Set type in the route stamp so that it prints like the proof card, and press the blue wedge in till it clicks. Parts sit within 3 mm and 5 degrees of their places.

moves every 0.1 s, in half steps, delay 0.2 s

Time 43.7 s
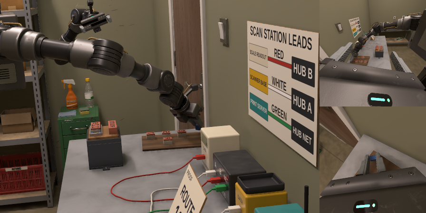C513 R531621703546571554576500435019e454541633 L432525774524508403407531479110e371561860

R426424443501476502500
R417436437501474502500e452448408
R412446431501474502500
R410452432501472502500
R407458431501472502500
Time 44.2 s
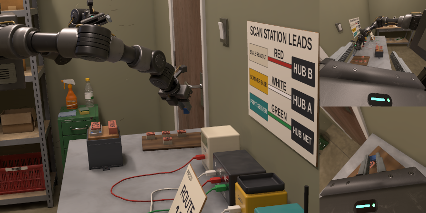C513 R515600691536570561586499450019e444525609 L432525773524508403407531479110e372562860

R406462429498472501500
R402468427498474501500
R401472425501474502500
R401478425501474502500
R402482422501472502500
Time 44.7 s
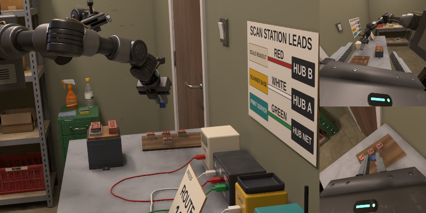C513 R495590675523571567595499468019e430522593 L432525773524508403407531479110e372562860

R403486424499472503500
R400490423499472503500
R400496423498474501500
R399500422500474500500
R398506420501474502500
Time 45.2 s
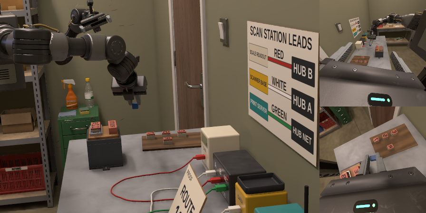C513 R469586655506571571600500491019e406527576 L432525773524508403407531479110e372562860

R402510422501474502500e436532477
R415518433499478503500e445530485
R433520448498486501500e454520488
R453526462499492503500
R471522478
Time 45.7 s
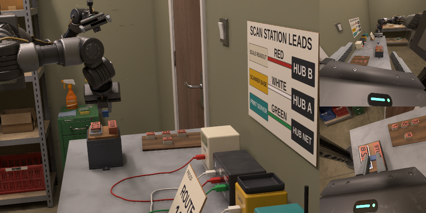C513 R446588636493570571599499511019e389534570 L431525773524509403407531479110e372562860

R487518489
R495510496
hold
R500502500
hold
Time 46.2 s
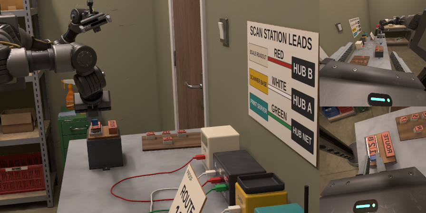C513 R441592632491570570599500513019e386535569 L432525773524508403407531479110e372562860

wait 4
R499504510
R497508518
R496510516
R498512508499500498500
R501514502
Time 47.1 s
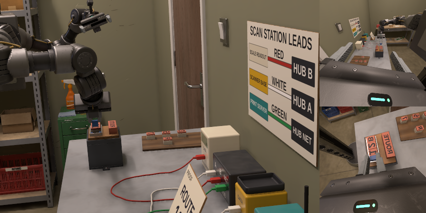C513 R441593634491570570599500513019e387535569 L432525773524508403407531479110e372562860

R500516500
R500516500
R501516502
R501514502
R498514501
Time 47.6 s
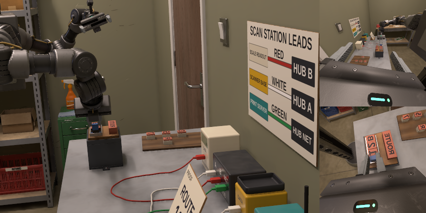C513 R441597635491571570599500513019e387534569 L432525773524508403407531479110e372562860

R500514500
R500514500
R500510500
R500508500
hold
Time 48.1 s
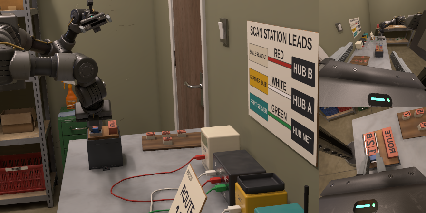C513 R441601635491571570599500513019e388534570 L432525773524508403407531479110e372562860

hold
hold
R500510500
R500514500
R500516500
R500518500
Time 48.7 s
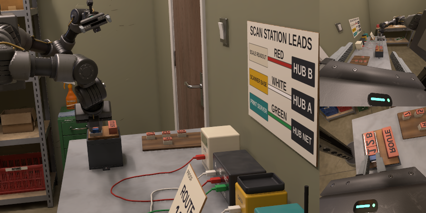C513 R441601635491570571599499513019e388534570 L431525774524508403407531479110e372562860

hold
R500520500
hold
R500518500
R500512500
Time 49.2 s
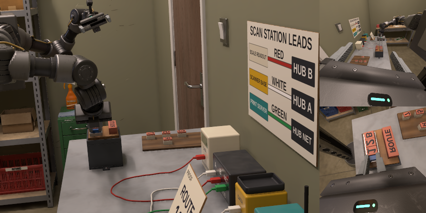C513 R441601635492570571599499513019e388534570 L431525774524508403407531479110e372562860

R500504500
R500498500
R500494500
hold
R498494501
hold
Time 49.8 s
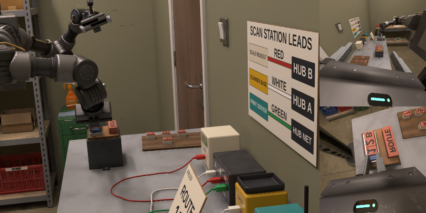C513 R441601635491571570599500513019e388534570 L432525773524509403407531479110e372562860

hold
hold
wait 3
R500500500
R500502500
R500502500
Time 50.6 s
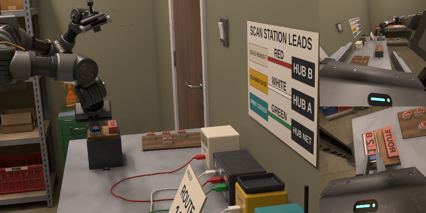C513 R441601635491571570599500513019e388534570 L432525773524508403407531479110e372562860

R500502500500500500513
hold
hold
hold
R500498500
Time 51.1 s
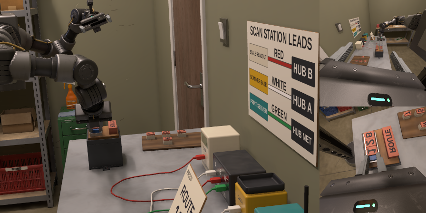C513 R441601635491571570599499513028e388534570 L432525773524508403407531479110e372562860

R500486500
R499470498
R499446498
R500428496
R499418491
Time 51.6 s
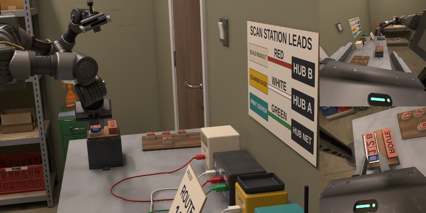C513 R441597635491571570599499513032e387534569 L432525773524508403407531479110e372562860

R501424486501500502540
R501440486501500502540
R502458487501500502540e503482498
R500476493500500500540e499482498
R501488497500500500540
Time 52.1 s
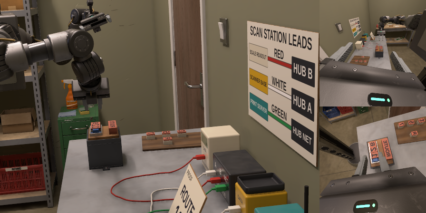C513 R441581632491571570599500513033e386533569 L432525774524508403407531479110e372562860

R500494500500500500540
R500498500500500500534
hold
hold
hold
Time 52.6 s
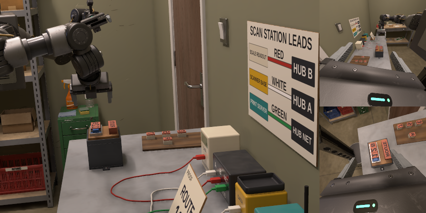C513 R441577631491571570599500512105e386531569 L432525773524508403407531479110e372561860

hold
hold
hold
hold
hold
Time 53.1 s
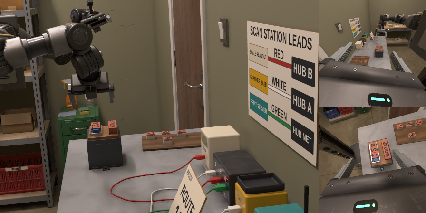C513 R441578631491571570599500513110e386531569 L432525773524508403407531479110e372561860

hold
hold
hold
hold
hold
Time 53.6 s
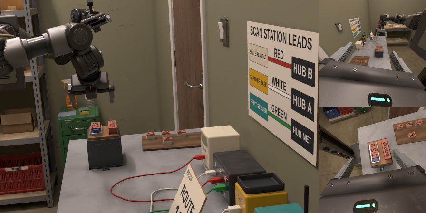C513 R441578631491571570599500513110e386531569 L432525773524508403407531479110e372561860

done
